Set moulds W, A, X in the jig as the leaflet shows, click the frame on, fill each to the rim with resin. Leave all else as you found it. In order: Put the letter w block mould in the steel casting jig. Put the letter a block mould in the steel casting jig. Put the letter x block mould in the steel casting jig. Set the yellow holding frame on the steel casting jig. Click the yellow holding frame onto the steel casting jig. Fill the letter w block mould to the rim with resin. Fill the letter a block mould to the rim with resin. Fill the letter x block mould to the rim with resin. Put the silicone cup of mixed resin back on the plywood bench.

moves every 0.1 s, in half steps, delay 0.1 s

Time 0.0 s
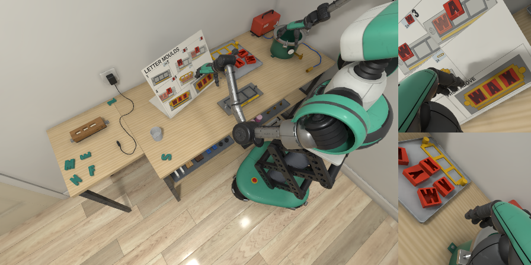C562 R625686499499600499424500565096t515488623i521606624m504606625r487607622l472604602e682573446 L510696438500600500576500435096t515512623i521394624m504394625r487393622l472396602e546682345

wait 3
R498502502500498500500
R494506502502496500500
R490508505504496500500
R489508507504496500500
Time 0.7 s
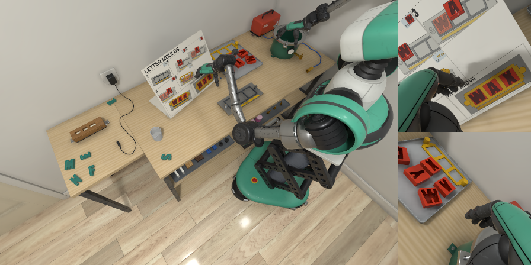C562 R624687499500600500423500563096t515488623i521606624m504606625r487607622l472604602e682574447 L509697438500600500576500435096t515512623i521394624m504394625r487393622l472396602e546682345

R489510507504494500500e534534521
R485510507504492498500e536542523
R479510508504492500500e550558526
R475510508506492499500e553568528
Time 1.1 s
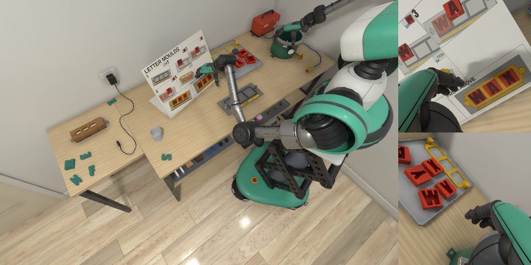C562 R621689501500600503420499560096t515488623i521606624m504606625r487607622l472604602e691582451 L510697438500600500576500435096t515512623i521394624m504394625r487393622l472396602e546682345

R473510508506492499500e551576530
R469508509506490499500e547586530
R464506507506488499500e543596529
R460504505506488499500e532606527
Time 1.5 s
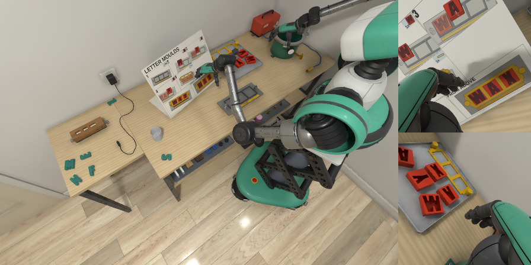C562 R615691502500600506416497554096t515488623i521606624m504606625r487607622l472604602e701597457 L510696438500600500576500435096t515512623i521394624m504394625r487393622l472396602e546682345

R458502504506490499500e524610524
R458500504506490499500e516614521
R456496500504488500500e502616520
R453494496502488500500e487618517
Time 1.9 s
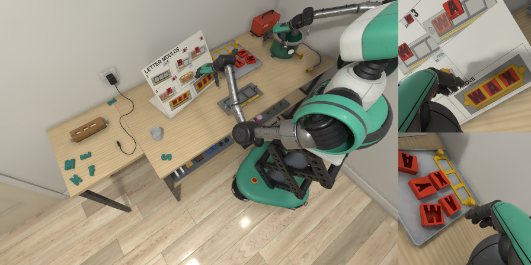C562 R607691503500599510412495548096t515488623i521606624m504606625r487607622l472604602e707619462 L510697438500600500576500435096t515512623i521394624m504394625r487393622l472396602e546682346

R455494492500488498500e481616512
R455494488500486498500e467614509
R455492486498486498500e460608503
R456492482496486498500e450600500
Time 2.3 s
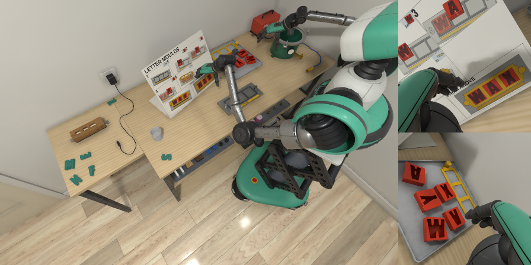C562 R598690502500599510408496539096t515488623i521606624m504606625r487607622l472604602e703643465 L510697438500600500576500435096t515512623i521394624m504394625r487393622l472396602e546682345

R458490479496484498500e444592497
R460490475496484498500e439582493
R462488473494484501500e437574491
R465488471494484501500e439564487
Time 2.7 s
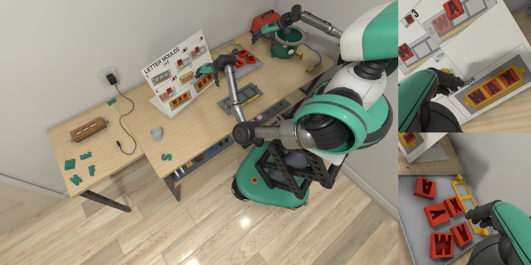C562 R590688497500600507404498529096t515488623i521606624m504606625r487607622l472604602e692662464 L510696438500600500576500435096t515512623i521394624m504394625r487393622l472396602e546682345

R469490470494484499500e439554487
R472490472494484499500e443542489
R476492474494486499500e447536488
R478492478496488500500e455530488
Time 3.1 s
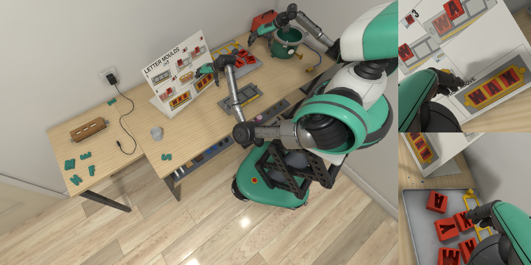C562 R583686491500600503402500518096t515488623i521606624m504606625r487607622l472604602e679673462 L510697438500600500576500435096t515512623i521394624m504394625r487393622l472396602e546682346

R482492481496490500500e463520489
R489494485496492500500e473514492
R493496491498494500500e484508495
Re492504499
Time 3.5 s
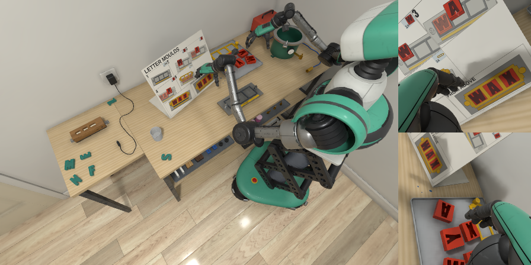C562 R580684488500600500401500512096t515488623i521606624m504606625r487607622l472604602e672678460 L510696438500600500576500435096t515512623i521394624m504394625r487393622l472396602e546682345

hold
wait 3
Rr500498500
Ri501500500m501500500r500475500l501490505
Ri502500500m502500500r501445484l504460505
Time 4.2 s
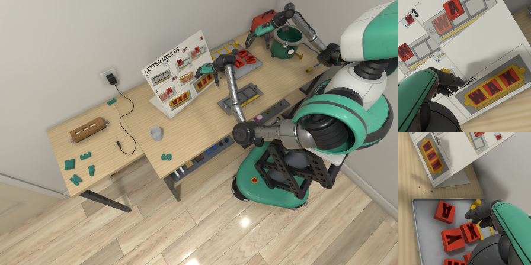C562 R580684488500600500401500511096t515488623i521606624m504606625r487606622l472604602e671678459 L510696438500600500576500435096t515512623i521394624m504394625r487393622l472396602e546682345

Rr502440459l507438484
Ri502500500r502460446l506447457
Rl503474455
Rl500497472
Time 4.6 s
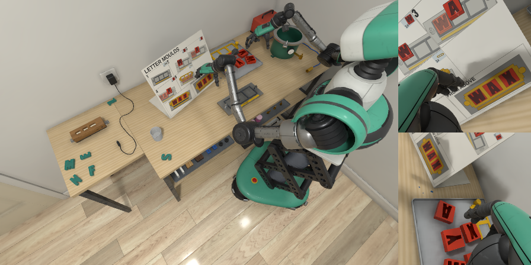C562 R580684488500600500401500511096t515488623i523606624m506606625r489542584l478543589e671678459 L510696438500600500576500435096t515512623i521394624m504394625r487393622l472396602e546682345

Rr501500495l500500493
R500502502500498500500t500503501i500494501m500497500l501500496 L499498494
R501516514500494500500t500509501i500488501m500491500r500500499 L494494476
R500536528500488500500t500511501i500486501m500488500 L488492453
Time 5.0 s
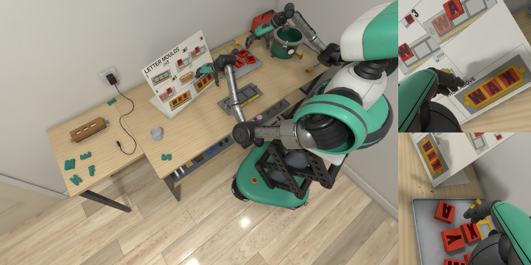C562 R580685488500600500401500511096t515488623i524604625m506606625r490540566l478538562e671678459 L510696438500600500576500435096t515512623i521394624m504394625r487393622l472396602e546682345

R502560546500478500500t500511500i500489500m500488500 L480490423
R501574558500472500500t500509500i500496500m500490500 L476486402
R503582564500470500500i500498500m500495500 L473484392
R503582560500472500500t500506501i500498500 L471484392
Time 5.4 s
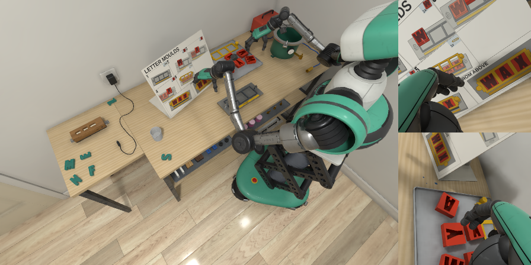C562 R580695496500600500400500497074t515501624i524589626m506592625r490540566l479539560e670678459 L506694424500600501576501435096t515512623i521394624m504394625r487393622l472396602e545685334

R502576548500480500500t500515500i499492500m500495500r500501498l500501498 L471484392
R501562532500486500500t500505500i500499500m500497500r500501500l500501500 L473484390
R501544516t500511499i500496500m500493499r500501498l500501498 L473484390
R501530506t500492500i500504500m501502500r500500501l500500501 L473484390
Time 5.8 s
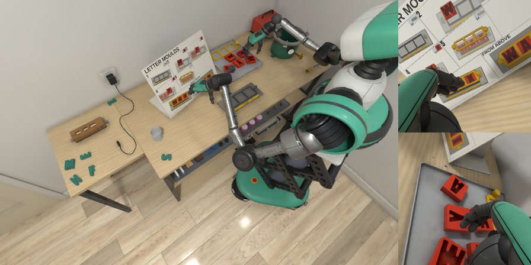C562 R580711506501600499402500482057t515513625i523584626m506587625r490541565l479539559e665677460 L501691403500600501576501435096t515512623i521394624m504394625r487393622l472396602e544686317

R502516500i500503500 L471482390
R500506500502500500500 L473484394
Rr500500501 L476486408
R500498500 L480490427
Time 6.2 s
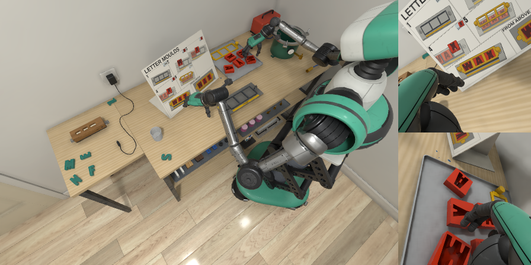C562 R580715507501600500402500481066t515506625i523588626m507588625r490540565l478539560e664678460 L495688381500600501576501435096t515512623i521394624m504394625r487393622l472396602e546685300

L486492449498500500500
L491494467
L497496484
hold
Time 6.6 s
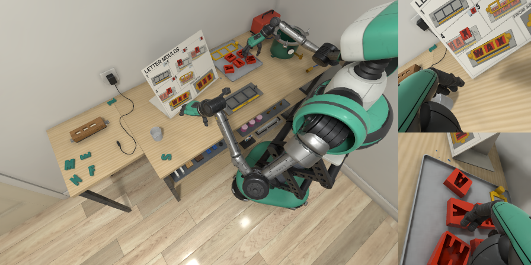C562 R580715507501600500402501481068t515505625i523588626m507588625r490540566l478539560e664678460 L492687369500600500576501435096t515512623i521394624m504394625r487393622l472396602e549683292

L500500500
hold
Rt500499500m500499500
R500504500t500501500
R500512504500500502500t500505500i500498500m500497500r500500499l501500499
R502522506t500501500m500499500r500499500l501500500
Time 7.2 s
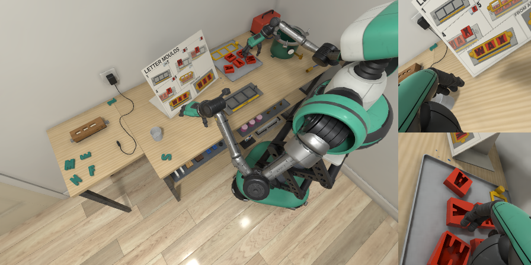C562 R580715507500600500402500481067t515505625i523588626m507588625r490540566l478539560e664678460 L492686369500600500576500435096t515512623i521394624m504394625r487393622l472396602e549683292

R503526508t500502500i500499500m500498500r500499500
R502526506t500507500i500496500m500496500r500500498l500500498
R500524504t500499500i500500499m499500500r500501500l500499500
R500520500m500501500
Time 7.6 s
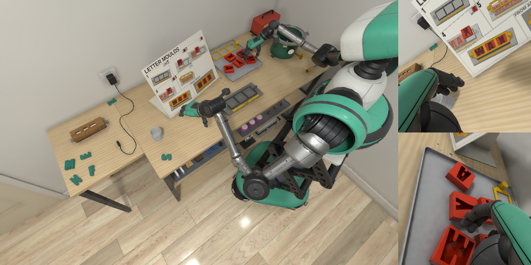C562 R581720509500600500402500481059t515511625i523585626m507584625r490540565l479539558e664679459 L492686369500600500576500435096t515512623i521394624m504394625r487393622l472396602e549683292

R500516500i500502500r500500502l500500501
R500510500
R500504500
hold
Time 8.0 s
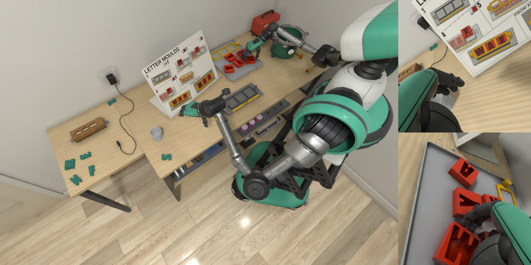C562 R581723509500600500402500481064t515507625i523587625m507586625r490540566l479539559e663679459 L492686369500600500576500435096t515512623i521394624m504394625r487393622l472396602e549683292

Rt500499500m500499500
Rt500504500i500495500m500495500
Rt500508500
Ri500495500m500495500
Rt500498500i500495500m500499500
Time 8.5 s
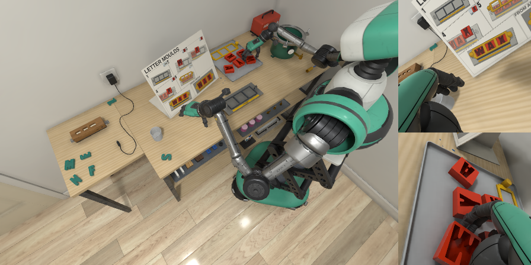C562 R581723509500600500402500481057t515510625i523583625m507583625r490540566l479539559e663679459 L492686369500600500576500435096t515512623i521394624m504394625r487393622l472396602e549683292

Rt500502500i500497500m500497500r500500499
Rt500508499i500496500m500495499r500500497l500500498
Rt501514499i500496500m500494499l501500497
Rr500500497
